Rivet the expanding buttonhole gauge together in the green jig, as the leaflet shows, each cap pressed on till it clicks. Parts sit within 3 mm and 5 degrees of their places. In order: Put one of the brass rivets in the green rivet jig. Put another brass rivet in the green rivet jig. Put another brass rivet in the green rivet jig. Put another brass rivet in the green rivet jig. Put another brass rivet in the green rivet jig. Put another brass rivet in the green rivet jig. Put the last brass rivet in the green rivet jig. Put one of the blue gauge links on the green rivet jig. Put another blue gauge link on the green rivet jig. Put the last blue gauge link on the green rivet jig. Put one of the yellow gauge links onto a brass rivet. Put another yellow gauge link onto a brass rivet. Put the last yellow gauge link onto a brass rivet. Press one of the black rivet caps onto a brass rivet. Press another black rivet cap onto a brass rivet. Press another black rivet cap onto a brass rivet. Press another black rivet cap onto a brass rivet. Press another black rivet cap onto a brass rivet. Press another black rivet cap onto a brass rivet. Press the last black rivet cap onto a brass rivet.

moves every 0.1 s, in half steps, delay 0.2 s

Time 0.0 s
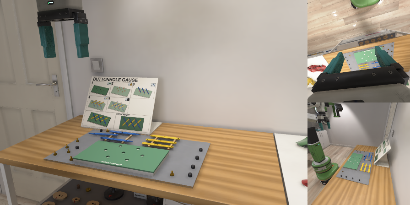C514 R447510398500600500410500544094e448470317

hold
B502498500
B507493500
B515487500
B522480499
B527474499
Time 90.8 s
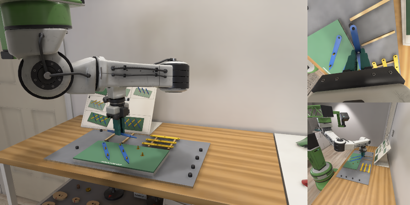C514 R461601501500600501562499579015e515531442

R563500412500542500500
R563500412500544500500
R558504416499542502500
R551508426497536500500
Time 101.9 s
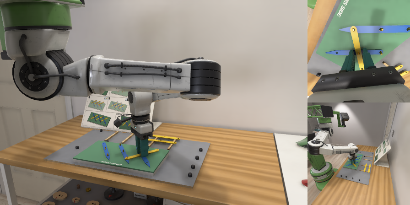C514 R485609467500600500453500588027e528527401

R506468509500506500500e500486503
R514464525500514500500e500488510
R525468547500528500500e497496528
R535478564500542500500e496498539
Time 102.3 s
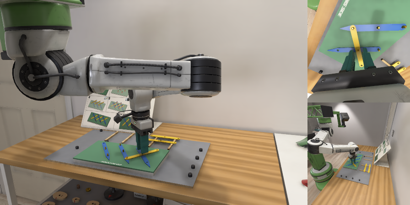C514 R486605469500600500456500590027e528525400

R540490575500552500500e495504548
R542494579500554500500e492506556
R541500581500554500500e490510559
R543502580500554500500e488510558
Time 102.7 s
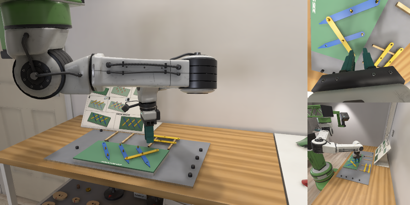C514 R493601482500600500485500599027e527525408

R540508575500552500500e487512552
R534514566501546498500e486516547
R527522549501536498500
R516526529501524498500
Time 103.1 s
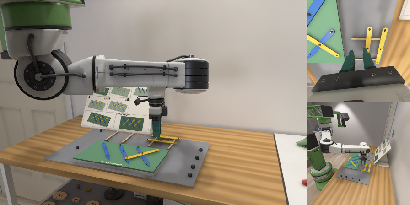C514 R501602498499600499523501597027e525527420

R508524513501512498500
R502514504
R500506500
hold
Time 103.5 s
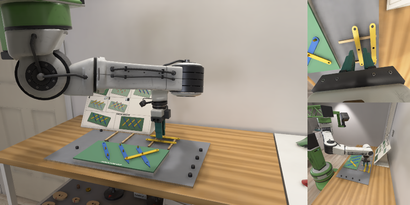C514 R504607504500600500537500593027e523530426

hold
hold
R500510500
R500520500500502500500
R500524500
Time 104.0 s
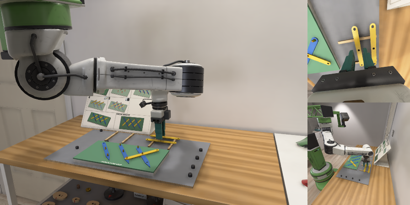C514 R504607504500600500537500593027e523531426

R500520500
R500514500
R500508500
hold
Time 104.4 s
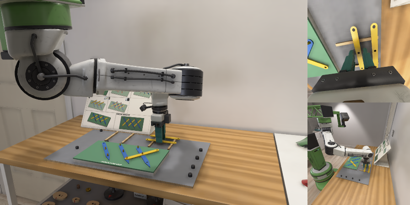C514 R504612504500600500538500593027e522533426

hold
hold
R501500498500500500473
hold
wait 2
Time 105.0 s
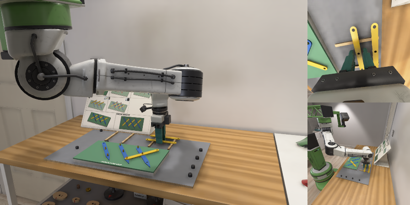C514 R504613504500600500538500593027e522534426

hold
hold
R498490499
R498476499
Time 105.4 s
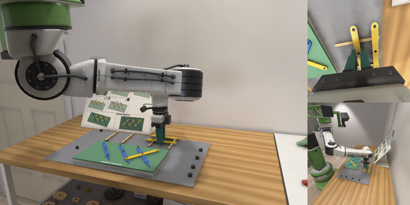C514 R504613504500600500538500593015e522534426

R493460495500494500500
R485446490500484500500
R464450474500470500500
R437466455500456500500
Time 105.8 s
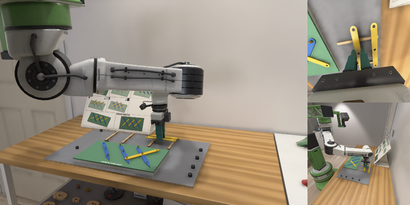C514 R504608504500600500536500593015e523531425

R420484440499448502500
R413492435499446502500
R412498434499448502500e503500485
R411500436500446500500e501504491
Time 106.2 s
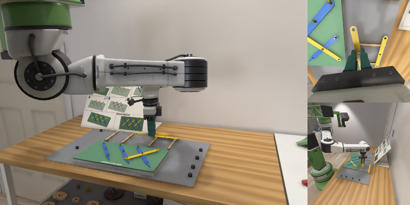C514 R493601495500600501509499600015e525526421

R417504441499450502500
R428510446499454502500
R443516456499464502500
R459518471500476500500
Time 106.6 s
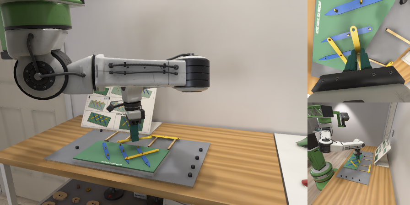C514 R475601482500600501472500596015e525526419

R476518483500488500500
R489514492500494500500
hold
R500502500
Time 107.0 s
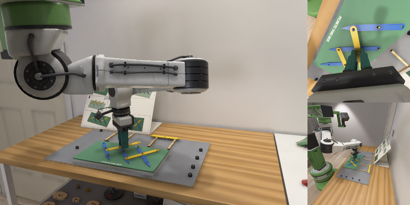C514 R466605475500600500454500589015e525527420

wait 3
R500500500
R502504501
R502508501
R500508500
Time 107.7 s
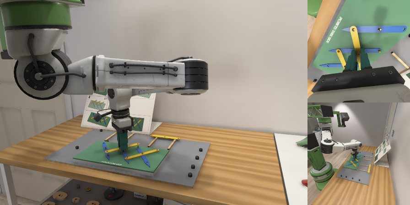C514 R466606475500600500453500588015e525528420

R500508500
R500508500
R500508500
R500506500
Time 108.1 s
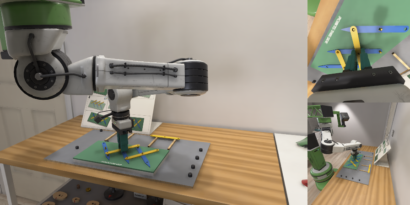C514 R466607475500600500453500588015e524529420

R500504500
R500504500
hold
hold
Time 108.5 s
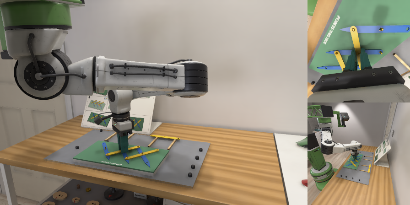C514 R466609475500600500453500588015e524530420

hold
R498498499500500500512
hold
hold
R500500500
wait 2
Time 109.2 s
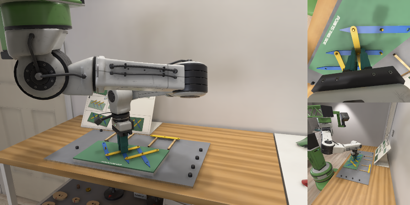C514 R466609475500600500453500588016e524530420

R500492500
R500478500
R511466508500506500500
R527462524500514500500
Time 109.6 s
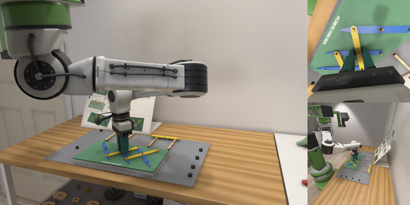C514 R466609475500600500453500588027e524530420

R546468543500524500500
R562480557500534500500
R574490565500540500500
R578496570500544500500e496508512
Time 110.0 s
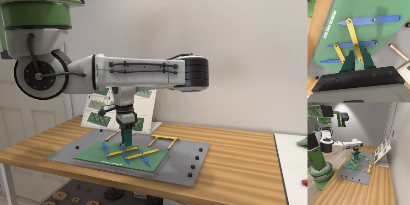C514 R471602480500600500461500592027e525525420

R578498570500544500500e493512520
R579500569500544500500
R576500569501544498500
R576502569501544498500
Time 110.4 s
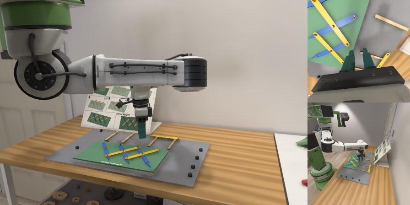C514 R486601494499600500491500600027e524526423

R573506567501540498500
R564514558501536498500
R547522544501530498500
R529528525501520498500
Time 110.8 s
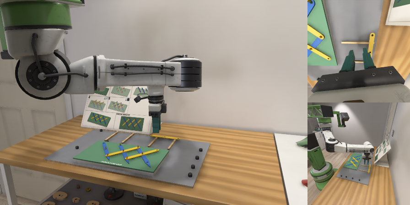C514 R502601508499600499522501598027e521527430

R513524512501510498500
R505516503
R502508501
hold
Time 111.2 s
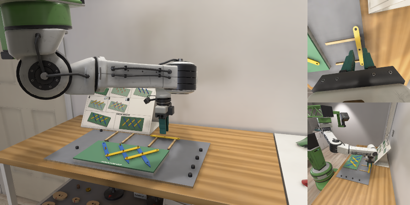C514 R509606515500600500536501593027e519531435

hold
hold
R500508500500502500500
R500518500
R500524500
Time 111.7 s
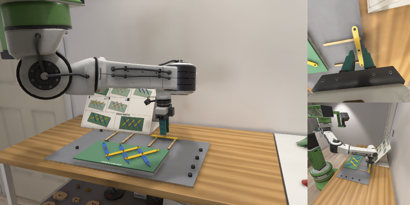C514 R509607515500600500537500593027e519531435

R500520500
R500514500
R500508500
hold
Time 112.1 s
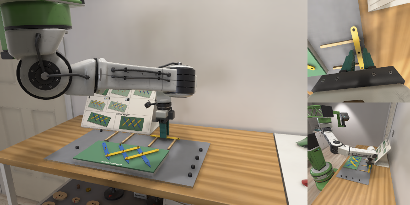C514 R509611515500600500538500593027e518533435

hold
hold
R500500500500500500473
hold
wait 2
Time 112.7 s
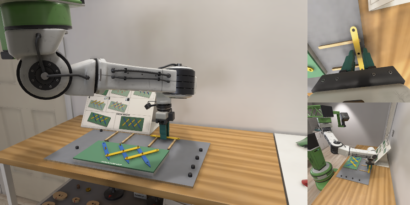C514 R509613515500600500538500593027e518534436

hold
hold
R500490497
R500476497
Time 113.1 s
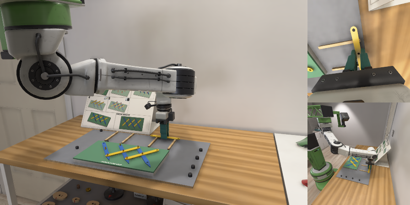C514 R509613515500600500538500593015e518534436

R495460497500496500500
R483448493500488500500
R460448481500480500500
R430464464500470500500
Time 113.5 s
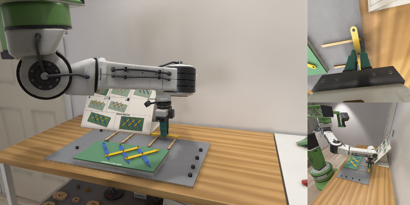C514 R509609515500600500537500593015e519532435

R409482455499464502500
R403494453499464502500
R402498452499464502500e503502492
R402500452499462502500e500504500
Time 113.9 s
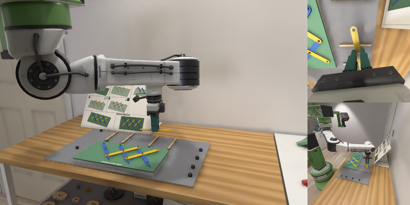C514 R499601510501600500521499598015e521526431

R402500452499462502500e497502508
R402498452500462500500e495498514
R402500452500464500500e490504520
R403500453500464500500
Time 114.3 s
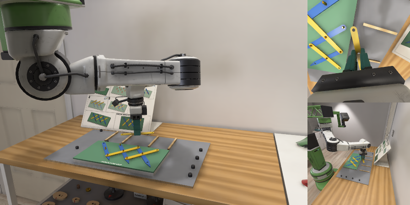C514 R476601498500600500491500600015e521526431

R409504455499466502500
R419510459499468502500
R434514468500474500500
R455518477500484500500
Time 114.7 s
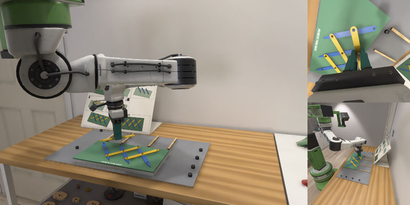C514 R456601488500600500466500594015e519527436

R475518487500492500500
R489514495
hold
R500502500
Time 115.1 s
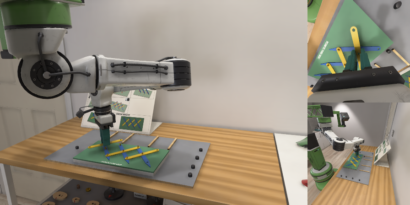C514 R447605483500600500454500589015e516529441

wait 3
R500500500
R500504500500498500500
R500506500
R500508500
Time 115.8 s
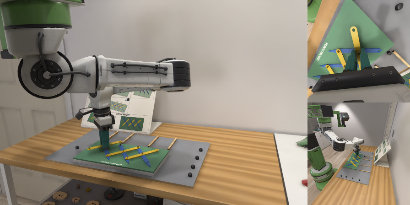C514 R446606483500600500454500589015e515530441

R500508500
R500508500
R500508500
R498508499
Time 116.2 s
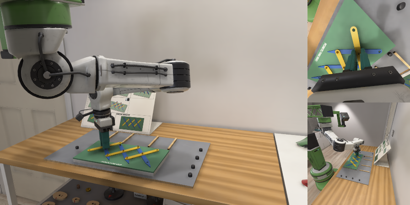C514 R446607483500600500453500588015e515531442

R498506499
hold
hold
hold
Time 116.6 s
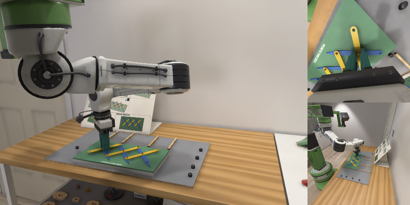C514 R446609483500600500453500588015e515532442

R500500500500500500510
hold
hold
hold
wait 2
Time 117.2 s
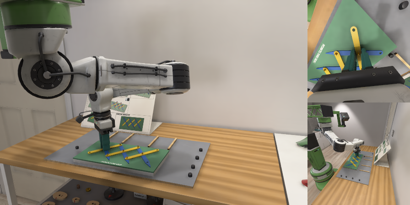C514 R446609483500600500453500588024e515532442

R501492498
R500478500
R496466512500498500500
R491462533500492500500
R484468560500484500500
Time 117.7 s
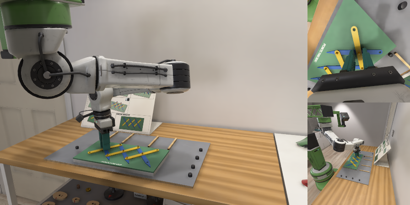C514 R446607483500600500453500588025e515531442

R478480583500476500500
R474490595500472500500
R473496599500470500500e449506564
R474498602500470500500
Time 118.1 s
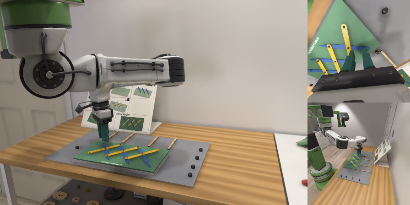C514 R443601494500600500444500583025e511527450

R473500599500470500500
R473498599502470501500
R473500599502470501500
R475500600501470498500
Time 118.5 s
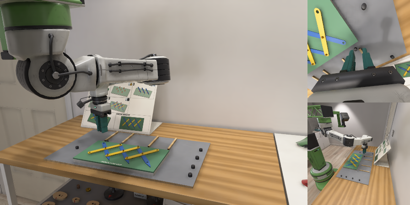C514 R437601515500600499427500569025e499527463

R473502599501470498500
R475508593503472500500
R479516581503476500500
R484524560503480500500
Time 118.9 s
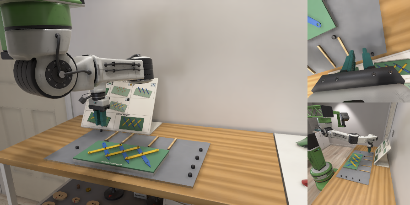C514 R431601536500600499414500552025e484528474

R490528535500486500500
R498526516
R499518504503498500500
R500508500
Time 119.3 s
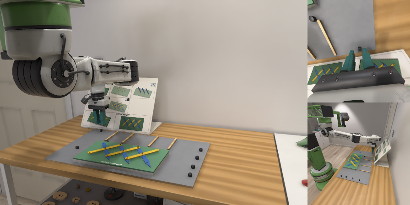C514 R428605548500600499408500538025e472531480

hold
R502500501500500500500
hold
hold
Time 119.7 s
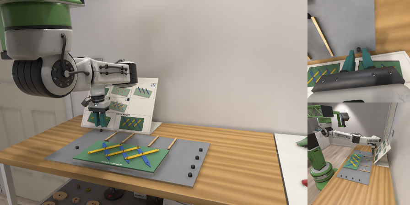C514 R428608549500600500407500537025e471532480

R498512499
R498522499
R498526499
R500522500
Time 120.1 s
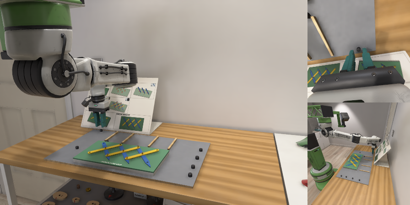C514 R428608549500600500407500537025e471533481

R500516500
R500510500
hold
hold
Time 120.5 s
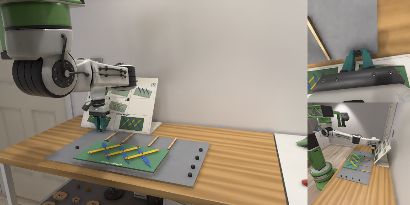C514 R428613549500600500407500537025e470536480

hold
R500498500500500500475
hold
hold
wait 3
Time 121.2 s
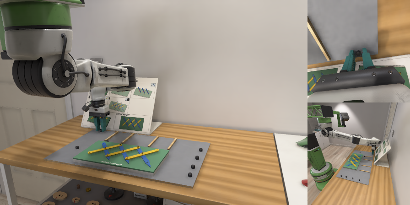C514 R427614549500600500407500537025e469536480

hold
hold
R500498500
R500486500
R501470498
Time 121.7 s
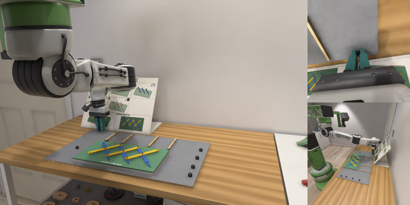C514 R427614549500600500407500537013e469536480

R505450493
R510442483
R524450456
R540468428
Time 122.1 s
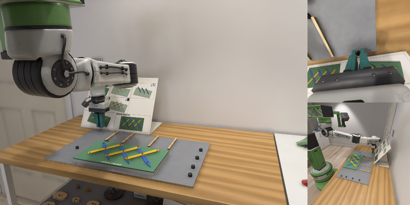C514 R428607548500600500407500537013e471533480

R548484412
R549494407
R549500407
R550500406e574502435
